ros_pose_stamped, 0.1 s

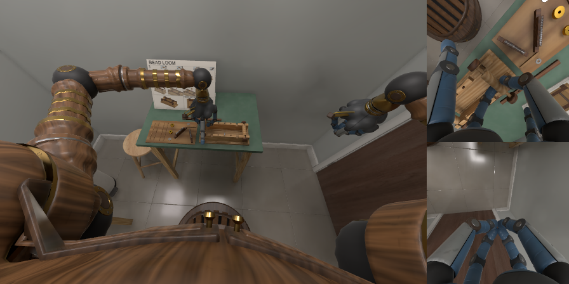R 556 -510 217, 27 -15 -95, 72 -62 31, 5, tips 0 -13 178, 11 0 179, 0 12 178, -12 0 178. L 605 116 97, -1 1 -100, -6 100 1, 17, tips 0 19 178, 123 0 175, 0 -18 178, -116 0 177. Base. Camera 105 5 732, 52 7 -85, 12 -99 0
right_pose: {position: {x: 0.5565, y: -0.5103, z: 0.2170}, orientation: {x: 0.897, y: 0.414, z: 0.092, w: 0.128}}
right_gripper: {position: 0.0048}
right_thumb: {thumb_x: 0.0000, thumb_y: -0.0127, thumb_z: 0.1784}
right_index: {index_x: 0.0114, index_y: -0.0002, index_z: 0.1785}
right_middle: {middle_x: -0.0002, middle_y: 0.0117, middle_z: 0.1784}
right_ring: {ring_x: -0.0119, ring_y: -0.0003, ring_z: 0.1781}
left_pose: {position: {x: 0.6047, y: 0.1162, z: 0.0971}, orientation: {x: 0.031, y: -1.000, z: -0.003, w: 0.005}}
left_gripper: {position: 0.0168}
left_thumb: {thumb_x: 0.0000, thumb_y: 0.0187, thumb_z: 0.1783}
left_index: {index_x: 0.1226, index_y: 0.0002, index_z: 0.1750}
left_middle: {middle_x: 0.0005, middle_y: -0.0177, middle_z: 0.1778}
left_ring: {ring_x: -0.1165, ring_y: -0.0003, ring_z: 0.1767}
base: {forward: 0.0000, left: 0.0000, turn_left: 0.000}

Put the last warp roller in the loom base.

right_pose: {position: {x: 0.5562, y: -0.5097, z: 0.2177}, orientation: {x: 0.896, y: 0.414, z: 0.092, w: 0.128}}
right_gripper: {position: 0.0000}
right_thumb: {thumb_x: 0.0000, thumb_y: -0.0105, thumb_z: 0.1774}
right_index: {index_x: 0.0074, index_y: -0.0002, index_z: 0.1765}
right_middle: {middle_x: -0.0002, middle_y: 0.0076, middle_z: 0.1764}
right_ring: {ring_x: -0.0088, ring_y: -0.0002, ring_z: 0.1761}
left_pose: {position: {x: 0.6054, y: 0.1175, z: 0.0895}, orientation: {x: 0.031, y: -1.000, z: 0.000, w: 0.002}}
left_gripper: {position: 0.0023}
left_thumb: {thumb_x: 0.0000, thumb_y: 0.0119, thumb_z: 0.1749}
left_index: {index_x: 0.1287, index_y: 0.0002, index_z: 0.1706}
left_middle: {middle_x: 0.0004, middle_y: -0.0083, middle_z: 0.1731}
left_ring: {ring_x: -0.1166, ring_y: -0.0003, ring_z: 0.1766}
base: {forward: 0.0001, left: 0.0000, turn_left: -0.001}
